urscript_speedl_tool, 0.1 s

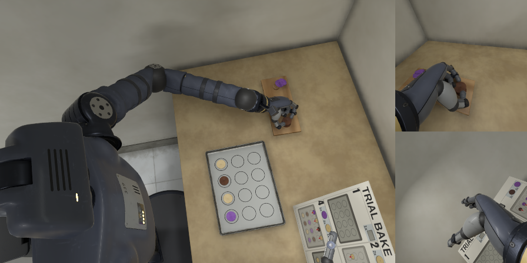R 244 722 6, 62 -17 76, 76 -11 -64, 96, tips 15 -12 123, 21 106 124, 4 106 125, -13 107 122, -28 104 102. L 198 1053 458, 35 85 -40, -75 0 -66, 15, tips 17 -24 107, 17 -66 108, 6 -43 70, -10 -41 62, -21 -39 56. Camera 1091, -11 92 38, 99 12 0

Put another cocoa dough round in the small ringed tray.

speedl(in_tool([0.000, 0.000, 0.000, 0.00, 0.00, 0.00]), a=5) # right
rq_move(0) # right
set_thumb([0.000, 0.000, 0.000]) # right
set_index([0.000, 0.000, 0.000]) # right
set_middle([0.000, 0.000, 0.000]) # right
set_ring([0.000, 0.000, 0.000]) # right
set_little([0.000, 0.000, 0.000]) # right
speedl(in_tool([0.025, 0.005, -0.045, 0.00, 0.00, 0.00]), a=5) # left
rq_move(223) # left
set_thumb([0.000, 0.000, 0.000]) # left
set_index([0.000, 0.000, 0.000]) # left
set_middle([0.000, 0.000, 0.000]) # left
set_ring([0.000, 0.000, 0.000]) # left
set_little([0.000, 0.000, 0.000]) # left
